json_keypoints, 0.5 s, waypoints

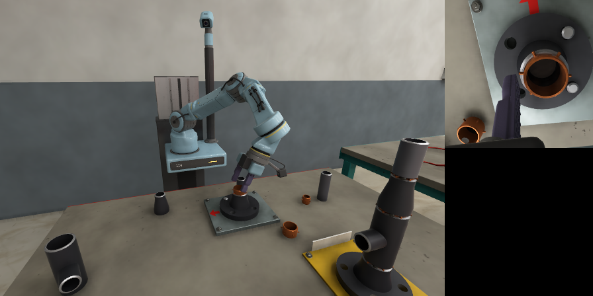R 674 103 102, 2 -42 -91, -100 -2 -1, 64. Base. Camera 1163 -113 406, -91 28 -32, 29 96 0
{"arm": {"points": [671.9, 153.4, 210.9, 716.1, 103.6, 102.7, 632.1, 102.1, 101.7]}, "base": [0.0, 0.0, 0.000]}

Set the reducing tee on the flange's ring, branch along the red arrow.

{"arm": {"points": [673.8, 70.7, 250.6, 731.9, 37.1, 142.3, 650.8, 8.7, 141.6]}, "base": [0.0, -0.1, 0.000]}
